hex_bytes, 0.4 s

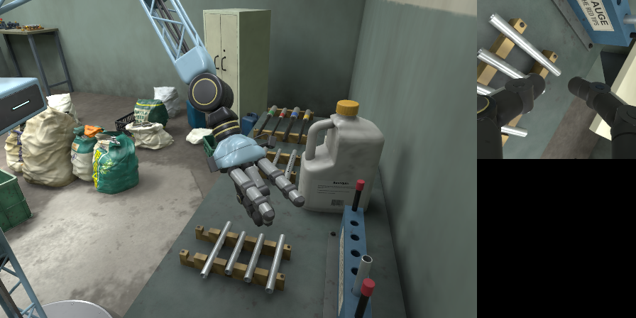R 46 405 482, 38 76 -53, 27 -63 -72, 25, tips 0 -25 176, 30 125 157, 0 23 178, -30 125 157. Camera 1364, 0 49 87, 100 0 0

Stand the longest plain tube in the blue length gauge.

71252276383D709479D64800800800800800800800800800800800800
